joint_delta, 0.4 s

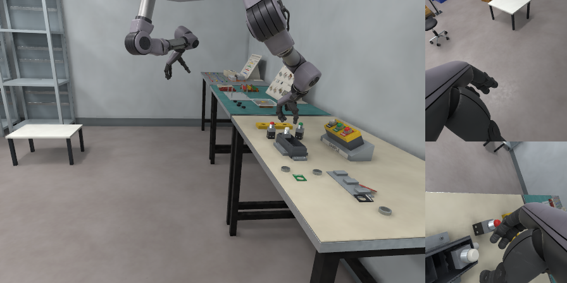R joints -35 40 109 71 -46 -98, 257 -364 910, 34 -9 -94, 13 99 -5, 42, tips 15 18 124, 23 75 125, 5 76 125, -11 40 66, -27 38 60. L joints -27 -4 126 -30 -96 123, 250 344 1023, 39 -8 -92, 49 -82 28, 96, tips 15 12 123, 26 -105 124, 5 -106 125, -16 -106 122, -40 -102 103. Torso joints 679. Base. Camera -789 -935 1211, 68 65 -34, 70 -71 4

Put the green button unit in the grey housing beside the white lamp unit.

R645458439483343411501t500499500i500500500m500500500r500500500l500500500 B500500500
